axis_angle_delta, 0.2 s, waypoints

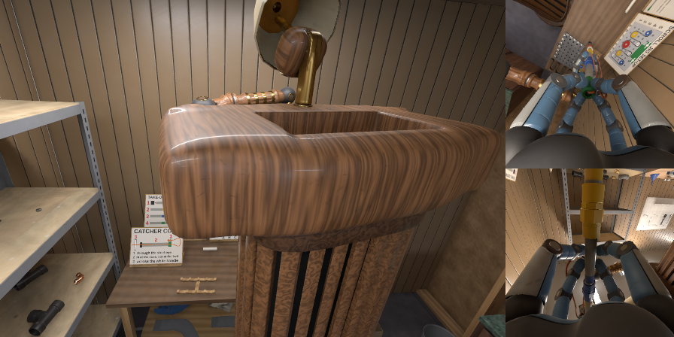R 592 -257 469, -3 100 1, -73 -3 68, 27, tips 0 -23 177, 24 3 177, 2 24 178, -22 -2 177. L 590 -253 733, 0 0 -100, 41 91 0, 21, tips 0 16 178, 19 2 177, -2 -24 179, -21 -2 177. Base. Camera -453 298 1127, 86 -33 -39, -33 -94 5

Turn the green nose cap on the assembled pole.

right position: 0.1 0.0 -0.1; rotation: -0.53 0.78 -0.33 0.1; gripper: 1.2; thumb: 0.0 0.6 -0.3; index: -1.1 -0.3 -0.5; middle: -0.2 -1.2 -0.6; ring: 1.0 0.2 -0.5
left position: 0.1 0.0 -0.3; rotation: 1.00 0.02 -0.07 0.1; gripper: 0.6; thumb: 0.0 -2.6 -1.7; index: -3.6 -0.2 -2.6; middle: 0.2 4.0 -2.7; ring: 3.5 0.2 -2.3
base: 0.0 0.0 0.0
